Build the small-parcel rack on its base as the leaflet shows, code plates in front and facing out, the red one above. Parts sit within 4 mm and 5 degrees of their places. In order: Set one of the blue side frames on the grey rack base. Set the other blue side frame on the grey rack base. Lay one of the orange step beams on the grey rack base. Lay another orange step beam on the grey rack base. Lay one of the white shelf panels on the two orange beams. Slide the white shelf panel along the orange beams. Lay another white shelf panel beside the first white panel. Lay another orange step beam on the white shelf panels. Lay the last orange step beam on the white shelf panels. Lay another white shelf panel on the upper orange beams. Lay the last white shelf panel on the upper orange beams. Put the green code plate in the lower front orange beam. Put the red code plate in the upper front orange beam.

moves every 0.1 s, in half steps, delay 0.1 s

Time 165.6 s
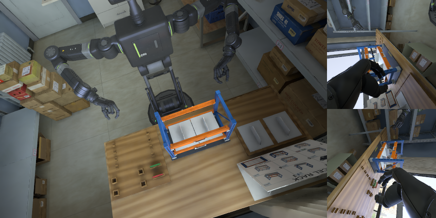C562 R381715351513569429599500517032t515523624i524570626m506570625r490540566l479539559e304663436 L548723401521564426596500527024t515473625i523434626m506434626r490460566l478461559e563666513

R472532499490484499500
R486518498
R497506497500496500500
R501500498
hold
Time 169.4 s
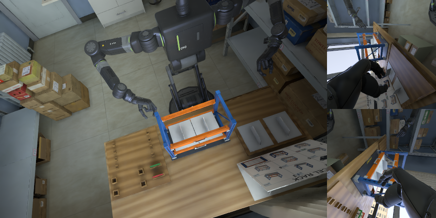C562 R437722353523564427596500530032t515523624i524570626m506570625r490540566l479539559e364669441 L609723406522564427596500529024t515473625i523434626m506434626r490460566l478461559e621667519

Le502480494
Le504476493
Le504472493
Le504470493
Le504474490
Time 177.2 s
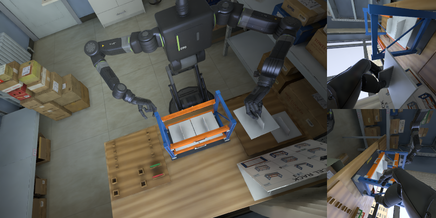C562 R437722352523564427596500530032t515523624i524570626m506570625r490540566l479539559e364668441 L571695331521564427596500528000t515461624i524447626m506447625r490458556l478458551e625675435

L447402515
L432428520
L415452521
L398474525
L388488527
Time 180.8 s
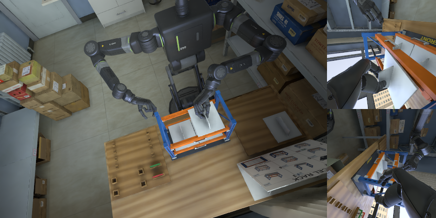C562 R437722352523564427595500530032t515523624i524570626m506570625r490540566l479539559e364668441 L514703337518564426598497521000t515461624i524447626m507447625r490457556l478458551e601676408

L513502506498500506500
L509498505
hold
hold
Lt500489496i498505498m499506497
Lt500496499i499502500m500502499
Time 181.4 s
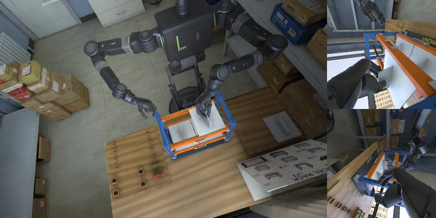C562 R437722352523564427596500530032t515523624i524570626m506570625r490540566l479539559e364669441 L516704338515564424598501520001t515462624i524446626m507447625r490457556l478458551e603678410

Lt500501500i500499500m500499500
Lt500501500i500499500m500499500
Lt500502500i500498500m500498500
Lt500502500i500498500m500498500
Lt500505500i500494500m500494500r500501501l500501501
Lt500510500i500489500m500489500r500500503
Lt500507500r500502505l501502505
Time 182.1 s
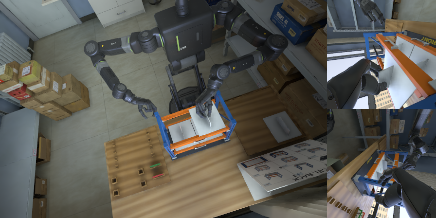C562 R437722352523564427595500530032t515523624i524570626m506570625r490540566l479539559e364669441 L516704338515564425598501520011t515467624i524441626m507441625r490458557l478459551e603678410

Lt500504500i500495499r500501503l501501503
Lm499498500r500503504l501501506
Lr500502504
Li499500500
Lr500500502
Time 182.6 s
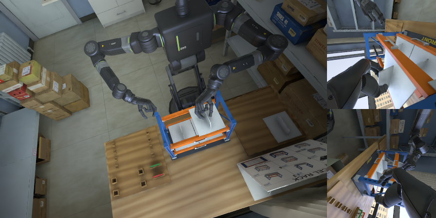C562 R437722352523564427596500530032t515523624i524570626m506570625r490540566l479539559e364669441 L516704338515564425598501520024t515472624i524434625m506433625r490461564l479461559e603678410

Ll500500501
L502494504r500499501
L501488508r500499501
L498476514
L497462519
L497440519
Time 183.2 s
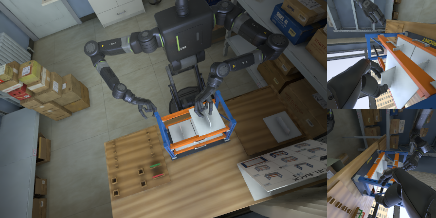C562 R437722352523564427595500530032t515523624i524570626m506570625r490540566l479539559e364669441 L516701340515564424598501520024t515473624i523434625m506433625r490460566l479461560e604677410

L498418517
L508406512500498500500
L523404507
L550416501
L575434499503498500500
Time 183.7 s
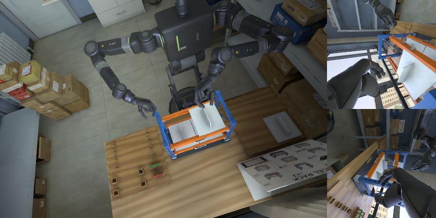C562 R437722352523564427596500530032t515523624i524570626m506570625r490540566l479539559e364669441 L518680343516564424598501521024t515472624i523434625m506433625r490460566l479461560e604665410

L603460498
L623480496500498500500e563496571
L633496494
L638498494500498500500
L638500494
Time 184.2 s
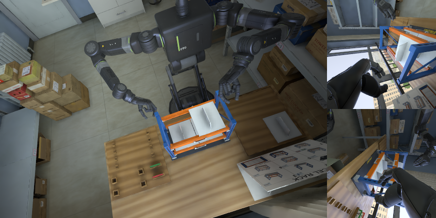C562 R437722352523564427595500530032t515523624i524570626m506570625r490540566l479539559e364669441 L546673342517564425597501523024t515472624i523434625m506433625r490460566l479461560e619662425

L638500494
L636502494500498500500
L633506494e525510556
L626522496501498498500
L613540495501498498500
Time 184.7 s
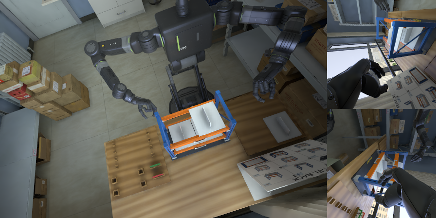C562 R437722352523564427596500530032t515523624i524570626m506570625r490540566l479539559e364669441 L580673340517564425597501524024t515473624i523434625m506433625r490460566l479461560e629666443

L596570497
L582588497500496500500
L569608497
L562616496e503538527
L558624498
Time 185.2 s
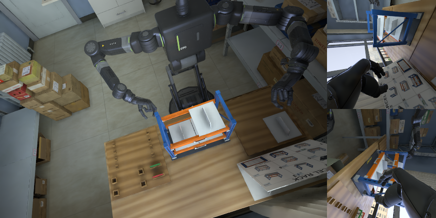C562 R437722352523564427595500530032t515523624i524570626m506570625r490540566l479539559e364669441 L602695339519565426597501526024t515473624i523434625m506433625r490460566l479461560e631675452

L559624499500498500500
L557624499501498498500
L558622498
L555618498500498500500e485550492
L549612498e484546488
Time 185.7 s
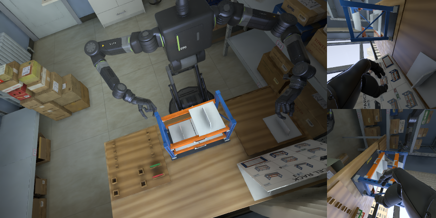C562 R437722352523564427595500530032t515523624i524570626m506570625r490540566l479539559e364669441 L617726339520565427596500527024t515473624i523434625m506433625r490460566l479461560e630687455

L538594499498498499500
L527576500
L517550499
L510530501
hold
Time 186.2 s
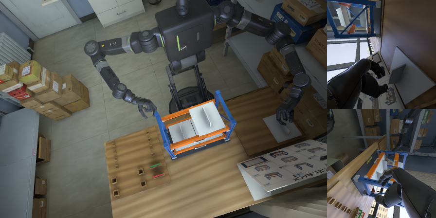C562 R437722352523564427596500530032t515523624i524570626m506570625r490540566l479539559e364669441 L625746338521564426596501528024t515473624i523434625m506433625r490460566l479461560e626697452

hold
hold
hold
L500510500501498498500
L500520500
L498532499
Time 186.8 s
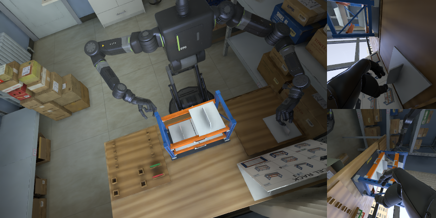C562 R437722352523564427596500530032t515523624i524570626m506570625r490540566l479539559e364669441 L625748338522564427596500528024t515473624i523434625m506433625r490460566l479461560e625698452

L500534500
L498530499
L502520501
L500512500
hold
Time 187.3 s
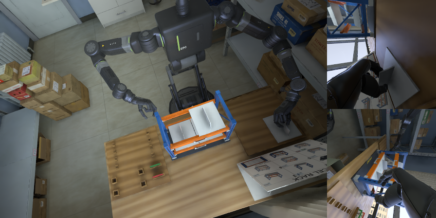C562 R437722352523564427595500530032t515523624i524570626m506570625r490540566l479539559e364669441 L625755338522565427596500528024t515473624i523434625m506433625r490460566l479461560e623702450

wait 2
Lt500495500i500504500m500505500
hold
L500498500t500495500i500504500m500505500
Lt500495500i500504500m500505500
Lt500495500i500504500m500505500
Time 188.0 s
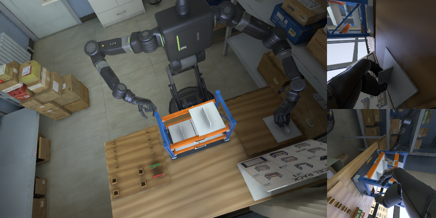C562 R437722352523564427596500530032t515523624i524570626m506570625r490540566l479539559e364669441 L625756338522565427596500528015t515468625i523438625m506438625r490460566l479461560e623702450

Lt500495500i500504500m500505500
Lt500495500i500504500m500505500
Lt500495500i500504500m500501500
Lt500495500i500505500
Lt500500499i500505500m500499499
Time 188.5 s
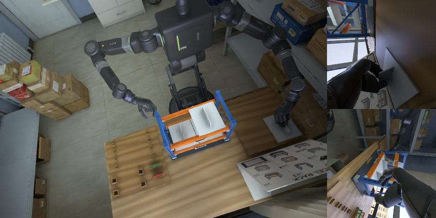C562 R437722352523564427596500530032t515523624i524570626m506570625r490540566l479539559e364669441 L625756338522565427596500528002t515461625i523444625m506444626r490460566l479461560e623702450

Lt500493498i499502499m500505498l500500499
Lt501487495i499505497m500507497r500500497l500500497
Lt501482493i498507496m500508497l501500497
Lr500500497
L500496500r500500497l501499498
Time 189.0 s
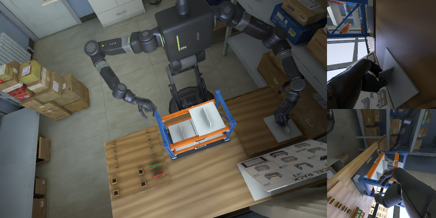C562 R437722352523564427596500530032t515523624i524570626m506570625r490540566l479539559e364669441 L625756338522565427596500529000t515459624i524445625m507445625r490460563l479461557e623702450

L500492500l501499498
L500482500r500500497l500500498
L500470500m499508496l500500498
L494452500r500499497l500500498e516470509
L486434501
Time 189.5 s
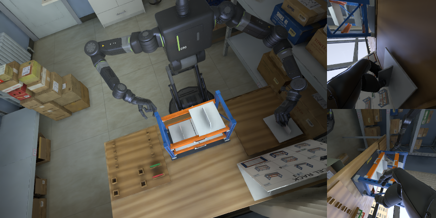C562 R437722352523564427595500530032t515523624i524570626m506570625r490540566l479539559e364669441 L625753338522565427596500529000t515459624i523444625m507445625r490460560l479460554e624701451

L473414500r500499498l500499498
L459404498
L448396499
L440392498t502485494r499499499l500499499e517444505
L438390498e514444499
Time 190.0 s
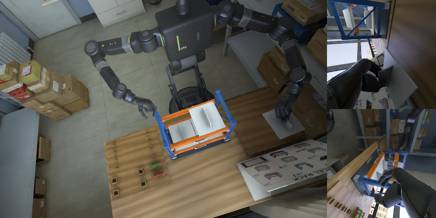C562 R437722352523564427596500530032t515523624i524570626m506570625r490540566l479539559e364668441 L617732338522565427596499529000t516459624i523444625m507445625r490459557l478459552e629690454

L436390497e509448492
L438392498
L438390498
L436390500
L435388499
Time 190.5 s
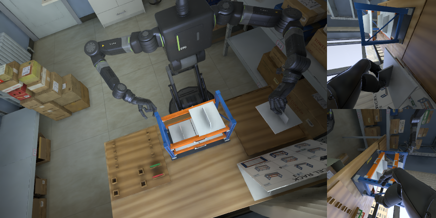C562 R437722352523564427596500530032t515523624i524570626m506570625r490540566l479539559e364668441 L601705338522564427596499529000t516459624i523444625m507445625r490458556l478458551e631677452

L435390499
L433396497e490454462
L426410496
L416428498
L402448499
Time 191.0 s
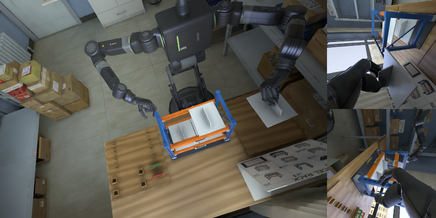C562 R437722352523564427595500530032t515523624i524570626m506570625r490540566l479539559e364669441 L584679337522565427596499529000t516459624i523444625m507445625r490458556l478458551e629667444

L391472497
L384488496
L378496497
L378498497e452478431
L377498498e443474429
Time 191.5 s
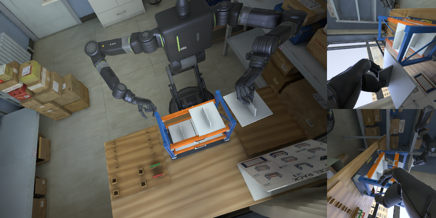C562 R437722352523564427596500530032t515523624i524570626m506570625r490540566l479539559e364669441 L555672337522565427596499529000t516459624i523444625m507445625r490458556l478458551e621661429

L378500499
L381510499
L382518498t500485494m499508496r500499500
L387530499
L389544499
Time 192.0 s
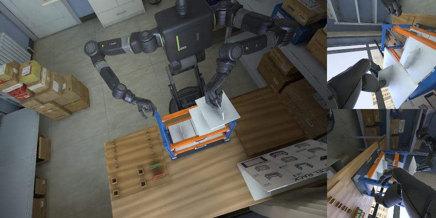C562 R437722352523564427596500530032t515523624i524570626m506570625r490540566l479539559e364669441 L524674336522565427596499529000t516459624i523444625m507445625r490458556l478458551e604657411

L392552499
L392558499
L394558500e408522456
L402556496
L416552490
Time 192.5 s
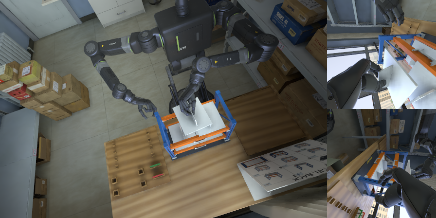C562 R437722352523564427596500530032t515523624i524570626m506570625r490540566l479539559e364668441 L496687335522565427596499529000t516459624i523444625m507445625r490457556l478458551e583663398

L441546483
L467534477
L489522477
L500512482
L504504490
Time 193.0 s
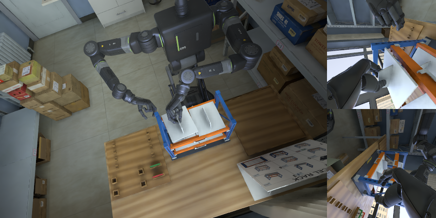C562 R437722352523564427595500530032t515523624i524570626m506570625r490540566l479539559e364668441 L481698331522565427596499529000t516459624i523444625m507445625r490457556l478458551e569669394

hold
hold
hold
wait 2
L504496501
hold
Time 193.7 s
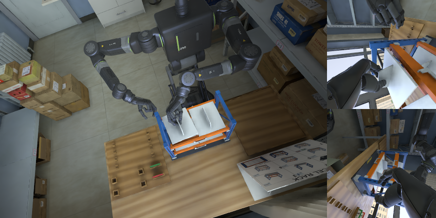C562 R437722352523564427595500530032t515523624i524570626m506570625r490540566l479539559e364668441 L481699329522565427596500528000t516459624i523444625m507445625r490457556l478458551e569670394

L503496503
hold
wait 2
L503496500503502503500
L506496500503506505500
L507498498503508508500
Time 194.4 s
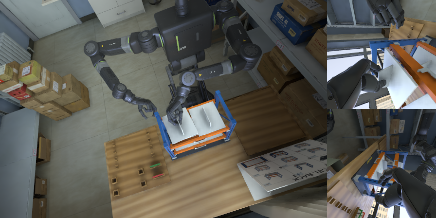C562 R437722352523564427595500530032t515523624i524570626m506570625r490540566l479539559e364668441 L482699329521565427596500528000t516459624i523444625m507445625r490457556l478458551e569670394

L507500498505510510500
L507504498
L506510500502504504500
L504510495
L505506491499500502500t500486495m499509496
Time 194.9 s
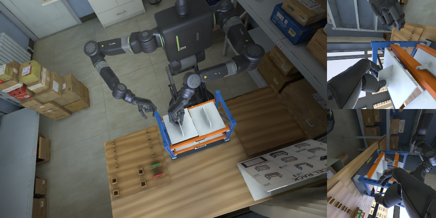C562 R437722352523564427595500530032t515523624i524570626m506570625r490540566l479539559e364668441 L482700328513568428597505522000t516459624i523444625m507445625r490457556l478458551e573672395

L502506494493500499500
L502508501490500496500
L506504508491498498500
L512500511496498499500i499506498
L509502508500500494500
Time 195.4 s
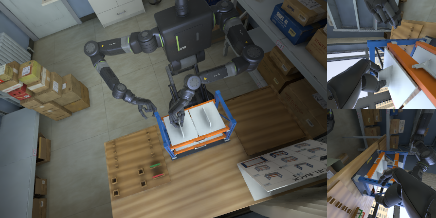C562 R437722352523564427596500530032t515523624i524570626m506570625r490540566l479539559e364668441 L483702328514565425597505522000t516459624i523445625m507446625r490457556l478458551e573674395

L503504503504500490500
L494504500504500490500
L493504499501500493500
L496500502500500497500
hold
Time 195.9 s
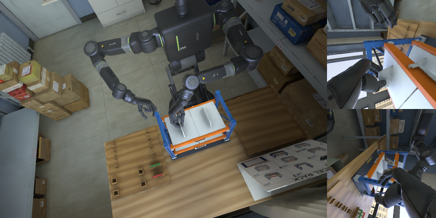C562 R437722352523564427595500530032t515523624i524570626m506570625r490540566l479539559e364668441 L483704328518564426597498522000t516459624i523445625m507446625r490457556l478458551e572673394

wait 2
L502498501t501489496i499505498m499507496
Lt500496499i500502500m500502499
Lt500501500i500499500m500499500
Lt500501500i500499500m500499500
Lt500502500i500498500m500498500
Lt500502500i500497500m500498500
Lt500506500i500494500m500495500r500501501l500501501
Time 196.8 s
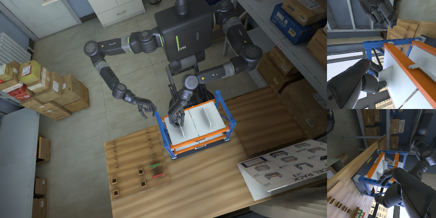C562 R437722352523564427595500530032t515523624i524570626m506570625r490540566l479539559e364668441 L483704328518564426597498522004t516462625i524442625m507443625r490457556l478458551e571672394

Lt500510500i500490500m500491500r500502504
Li500493500r500501503l501502505
Li500497500r500501507l501501503
Lm499498500l501501505
Lr500501505
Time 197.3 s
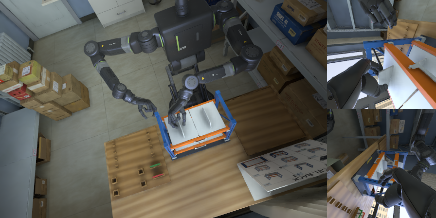C562 R437722352523564427595500530032t515523624i524570626m506570625r490540566l479539559e364668441 L483704328518564426597498522023t516472625i524433625m507434625r490459562l478460555e571673394

Lt499501500r500500502l500500504
Lr500500501l500500502
hold
L502494504
L501486508
L498472514e498478499
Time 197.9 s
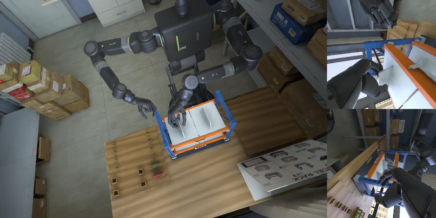C562 R437722352523564427595500530032t515523624i524570626m506570625r490540566l479539559e364668441 L482703329518564426597498522024t515473625i524434625m506434625r490460566l478461559e571672394

L496460520
L500440524
L509426526
L530420529
L551432536500498500500
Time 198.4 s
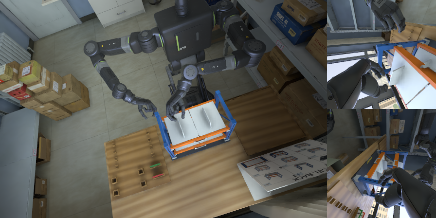C562 R437722352523564427596500530032t515523624i524570626m506570625r490540566l479539559e364668441 L483690334518564425597498522024t515473625i524434625m506434625r490460566l478461559e573665394

L580452546
L600470556502498501500e595482541
L616488565502498501500
L624496568
L625500570
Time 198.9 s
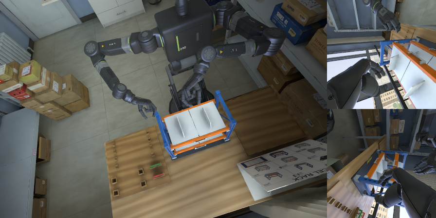C562 R437722352523564427595500530032t515523624i524570626m506570625r490540566l479539559e364669441 L506681347519564426597499523024t515473625i524434625m506434625r490460566l478461559e593659403

L625500570502498501500
L627500571
L627502571501496498500e600506625
L627502571e586502642
L624500571e577504658
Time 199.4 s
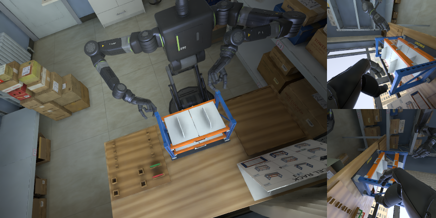C562 R437722352523564427595500530032t515523624i524570626m506570625r490540566l479539559e364669441 L537681365520564426597499525024t515473625i524434625m506434625r490460566l478461559e621662428

L625502570502498501500
L624506568
L621520566502498501500
L615536563
L609556558502498501500
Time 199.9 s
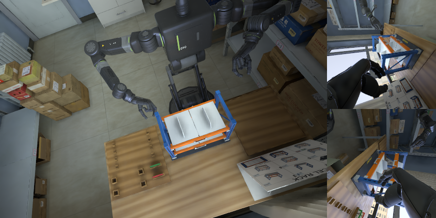C562 R437722353523564427595500530032t515523624i524570626m506570625r490540566l479539559e364668441 L568684382520564426597500526024t515473625i524434625m506434625r490460566l478461559e635665472

L600574553
L594588551
L592594549501498498500e460490603
L591594548e463498579
L587592547500498500500
